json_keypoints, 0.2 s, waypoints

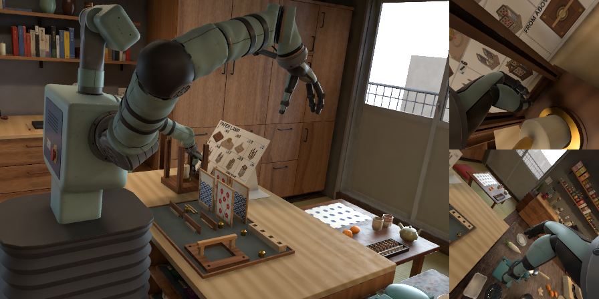R 380 -408 525, 0 0 -100, 100 0 0, 81, tips 13 -10 103, 18 89 104, 3 89 105. L 614 465 55, -13 14 -98, -99 -1 13, 0, tips 13 -34 104, 18 -48 104, 3 -47 103. Base. Camera -251 -1069 664, 53 80 -27, 84 -53 8
{"right": {"points": [379.1, -407.7, 645.4, 329.3, -407.4, 525.2, 429.9, -407.7, 525.7], "thumb": [12.6, -10.3, 103.3], "index": [17.8, 89.0, 104.3], "middle": [3.4, 89.5, 105.3]}, "left": {"points": [629.4, 448.2, 173.0, 603.4, 464.8, 56.5, 623.7, 465.0, 53.8], "thumb": [12.9, -34.3, 104.1], "index": [18.1, -47.9, 104.3], "middle": [2.9, -46.8, 102.7]}, "base": [0.0, 0.0, 0.000]}

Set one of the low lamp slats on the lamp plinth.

{"right": {"points": [379.5, -407.7, 645.4, 329.5, -407.3, 525.2, 430.1, -407.6, 525.5]}, "left": {"points": [629.8, 448.3, 173.7, 604.0, 464.9, 57.3, 623.8, 465.0, 54.6], "thumb": [13.0, -37.3, 103.1], "index": [18.1, -46.9, 104.3], "middle": [2.9, -45.3, 102.2]}, "base": [-0.2, 0.0, 0.000]}
